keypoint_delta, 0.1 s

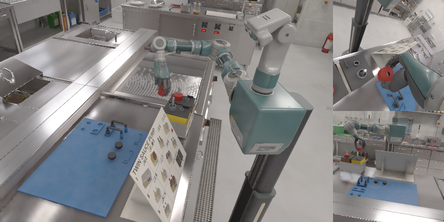R 35 617 1096, 0 100 -1, 26 -1 -97, 43, tips 15 17 124, 24 75 125, 7 76 125, -10 43 56, -22 42 51. Base. Camera 892, 5 57 82, 100 -8 0

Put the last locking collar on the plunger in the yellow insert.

R533505512497499482505499516t502525494i498488497m500486497r500500500l501499500 B500500500
